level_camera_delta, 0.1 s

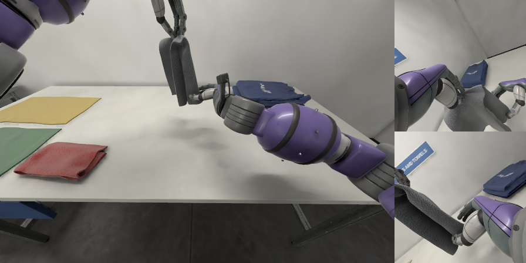R -3 195 436, -80 28 53, 54 -4 84, 41, tips 15 20 124, 21 75 125, 4 78 125, -12 74 122. L -59 31 476, 25 95 18, -78 31 -54, 5, tips 12 -39 123, 21 -58 125, 4 -59 125, -12 -54 122. Base. Head 0 40. Camera 1170, 0 64 76, 100 0 0

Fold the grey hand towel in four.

R500500500500500500496t500500500i500497500m500495500r500499500 L500500500500500500496t505484494i499509496m500505498r500500500 B500500500
